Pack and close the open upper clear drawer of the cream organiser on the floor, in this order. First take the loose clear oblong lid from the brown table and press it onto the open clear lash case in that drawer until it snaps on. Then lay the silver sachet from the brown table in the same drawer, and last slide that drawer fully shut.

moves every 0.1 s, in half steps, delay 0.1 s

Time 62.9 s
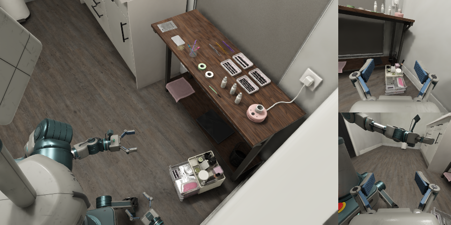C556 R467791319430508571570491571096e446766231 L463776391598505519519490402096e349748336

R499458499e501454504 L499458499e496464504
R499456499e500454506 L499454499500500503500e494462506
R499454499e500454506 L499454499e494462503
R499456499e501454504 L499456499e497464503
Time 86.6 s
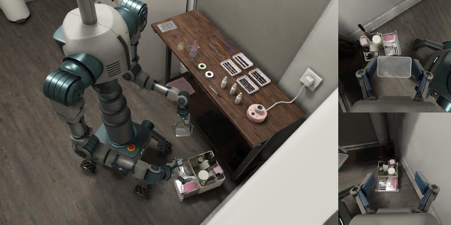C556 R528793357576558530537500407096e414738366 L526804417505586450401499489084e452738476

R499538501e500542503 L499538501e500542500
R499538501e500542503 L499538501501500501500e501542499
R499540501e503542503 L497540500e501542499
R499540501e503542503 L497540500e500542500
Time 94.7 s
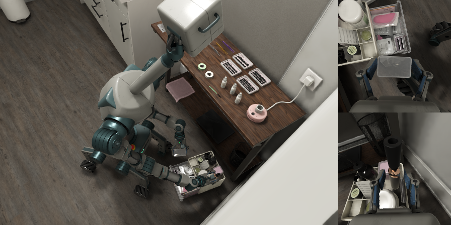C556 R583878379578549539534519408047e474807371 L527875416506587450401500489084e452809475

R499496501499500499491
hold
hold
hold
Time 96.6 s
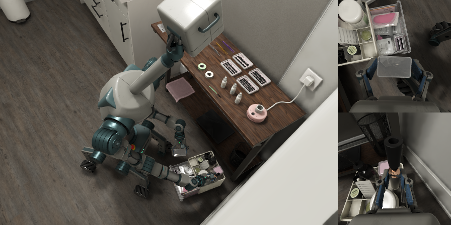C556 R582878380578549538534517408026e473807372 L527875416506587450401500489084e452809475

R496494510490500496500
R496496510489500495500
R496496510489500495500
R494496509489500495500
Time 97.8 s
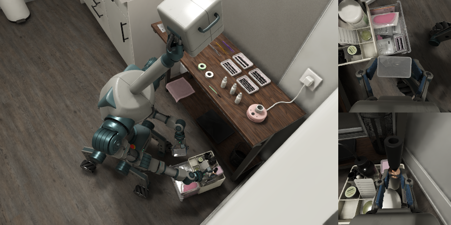C556 R581878384581550530535499406026e469809377 L527875416506587450401500489084e452809475

R499496499500500500508
hold
R497496500500500500510
hold
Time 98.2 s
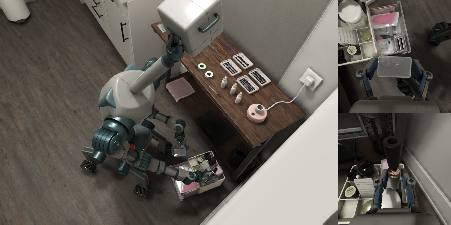C556 R581878384581550530535499406034e469809377 L527875416506587450401500489084e452809475

hold
R500494500
hold
hold
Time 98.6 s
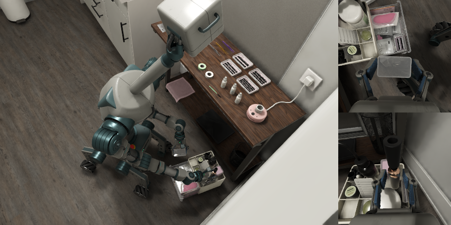C556 R581878384581550530535499406041e468809377 L527875416506587450401500489084e452809475

R497496500501500499512
R491492497e491506492
R483488495500500500513e477510492
R474480492e465512499
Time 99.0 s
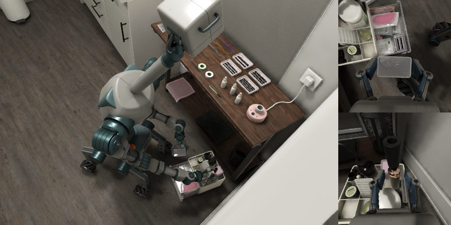C556 R580878383581550530535500406053e467809377 L527875417506587450401500489084e452809475

R469474489500500500504e458512503
R463474489
R462476488500500500503
R460478484
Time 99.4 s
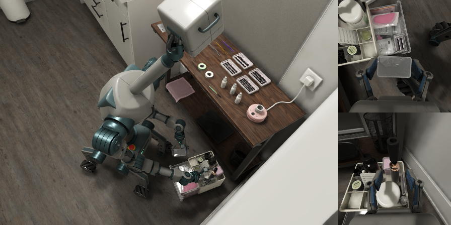C556 R574874381581550530535499406061e458812378 L527875416506587450401500489083e452809475

R459480479 L499498499500502500500
R450482471500500500500 L501502496500510500500
R439484463500500503500 L504504490500518500500
R424486452 L505508486500526500500
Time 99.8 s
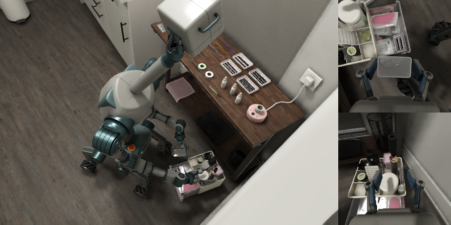C556 R565870377581551529534499406064e447814379 L527875416504587450400500492083e453810475

R416486446499498504500 L505510483500532500500
R411488442499498504500 L507510484500534500500
R411488442499500504500 L508510483501534499500
R414488445499500504500 L508510483501534499500
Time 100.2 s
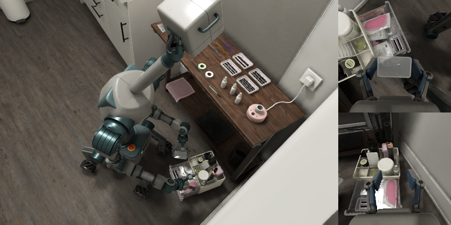C556 R547868365579554529535500406064e432815376 L528878413493587451401500513083e463813477

R421488449 L508510483500534500500
R434490456499500501500 L507510484500534500500
R447492465499498501500 L507510484500534500500
R466494475500500503500 L508510483501534499500
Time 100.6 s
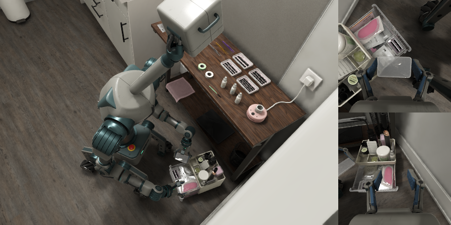C556 R530866354578556528534499406064e418813371 L530881409481587454408500538083e475815477

R479496485 L508510483500534500500
R491496494500500500500 L507510484500534500500
L508510486500534500500
L508510483501534499500
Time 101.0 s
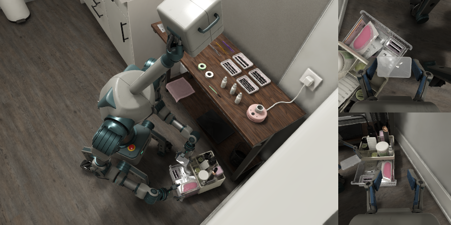C556 R525865351577557528535500406064e414812370 L531884405471587461421500561083e486816474

L508510483501534499500
L507510484500534500500
L508510486500534500500
L508510486500534500500
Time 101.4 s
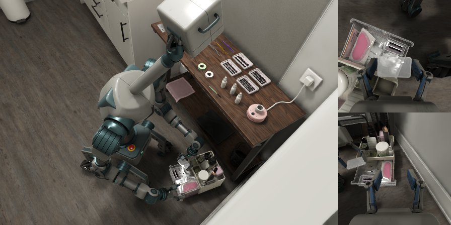C556 R525865351577557528535500406064e414812369 L533887401462588470439500579083e497815469

L507508484500532500500
L505506486501528499500
L505504489500524497500
hold
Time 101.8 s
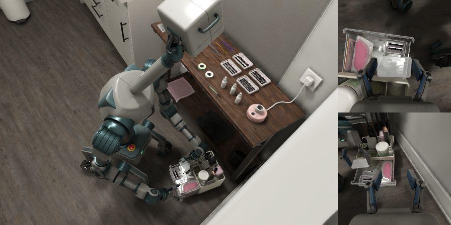C556 R525865351577557528535500406064e414812369 L534890398457588481459500591083e505812462

L501498499500504500500
hold
hold
L493500496
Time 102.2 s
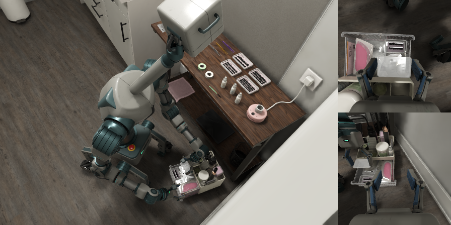C556 R525865351577557528535500406064e414812369 L535890397456588484465500594083e508811460

L484504490497500500500
L473512482494500497500
L463518475493498496500
L459522471493498496500
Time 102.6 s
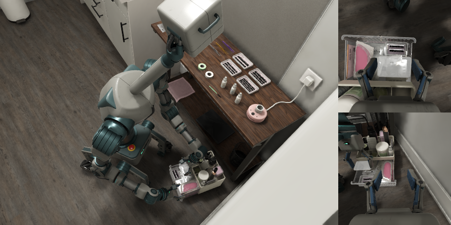C556 R525865351577557528535500406064e414812369 L533891396456588483465501594083e506812460

L460524472494498497500
L469526478494500497500
L479526485496500499500
L487528493
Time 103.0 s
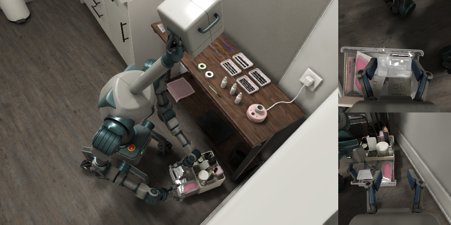C556 R525865351577557528535500406064e414812369 L524898389458588478464507593083e501812457

L490528496
L493524499
L494516500
L499506499
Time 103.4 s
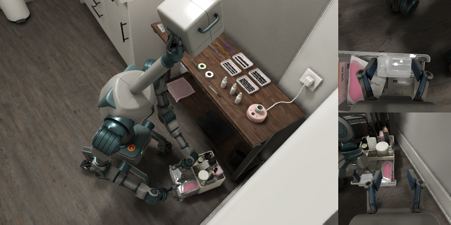C556 R525865351577557528535500406064e414812369 L522904388458588477464507593083e502811453

hold
hold
hold
hold
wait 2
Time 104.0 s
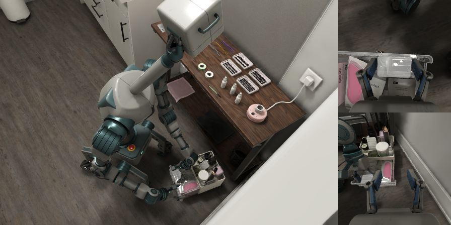C556 R525865351577557528535500406064e414812369 L521906388458588477464508593083e503811451

L501496501
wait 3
L499498501
L499500501
L499502499
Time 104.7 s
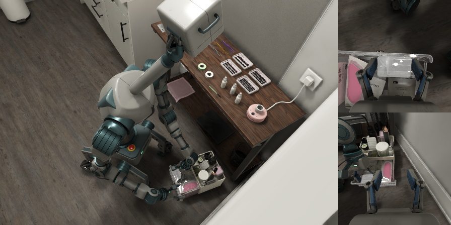C556 R525865351577557528535500406064e414812369 L521906388458588477464508593083e503811451

L500504500
L499504501
L499496501
hold
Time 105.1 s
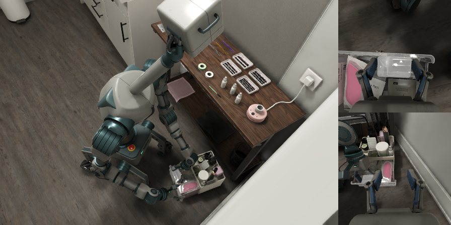C556 R525865351577557528535500406064e414812369 L521907388458588477464508593084e504810450

hold
hold
hold
hold
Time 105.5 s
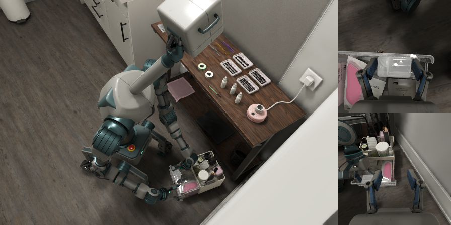C556 R525865351577557528535500406064e414812369 L521907388458588477464508593084e504810450

hold
hold
hold
hold
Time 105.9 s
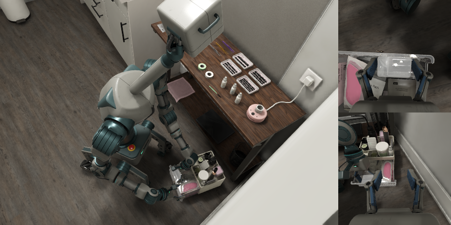C556 R525865351577557528535500406064e414812369 L521907388458588477464508593084e504810450

L499498501
L499500501
hold
L499500501500500500510
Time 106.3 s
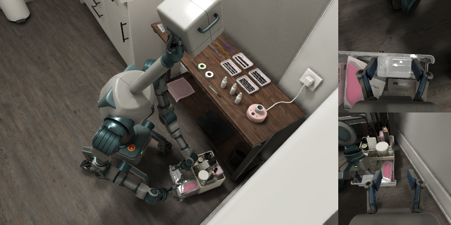C556 R525865351577557528535500406064e414812369 L521907388459588477464508593084e504810450

L499498501500500500507
L499498501
hold
hold
hold
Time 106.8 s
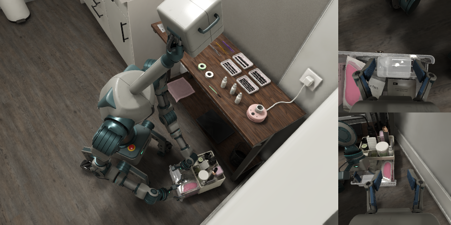C556 R525865351577557528535500406064e414812369 L521907388459588477464508593091e504810450

hold
L500496500506500503500
L499494499510500504500
L500490497514500505500
L497490500516500507500
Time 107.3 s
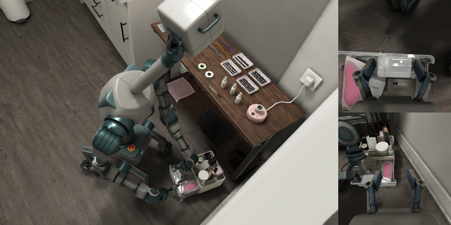C556 R525865351577557528535500406064e414812369 L521907387457588480464504593091e505809448

L500488500516500507500
L499490501514500505500
L500490500510500504500
L501492501506500503493
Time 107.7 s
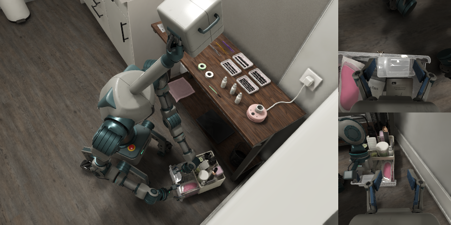C556 R525865351577557528535500406064e414812369 L521906387453588491464490593091e510806441

hold
L500492500500500500486
L501492501
L501494504500500500491
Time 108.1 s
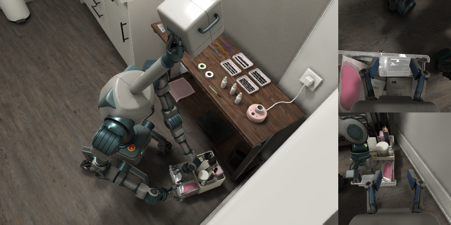C556 R525865351577557528535500406064e414812369 L522905387452587492464489593075e511804439

L500494503
L500494503500500500491
hold
L500494503
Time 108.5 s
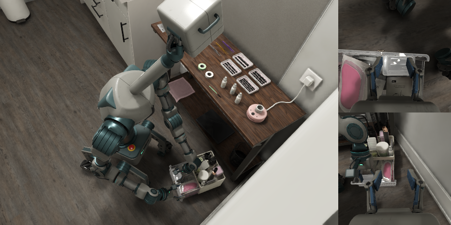C556 R525865351577557528535500406064e414812369 L522905387452587493464488593059e511804440

hold
L500496503499500499494
hold
L499496504
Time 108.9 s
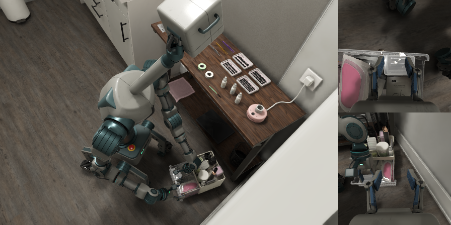C556 R525865351577557528535500406064e414812369 L522905388452588492464489593053e511804440

hold
L500496503500500500493
hold
hold
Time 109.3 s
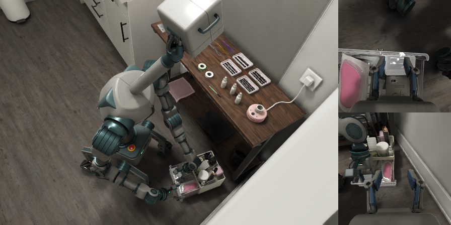C556 R525865351577557528535500406064e414812369 L522905388452588492464489593047e511805441

hold
hold
L499496504
L497496506
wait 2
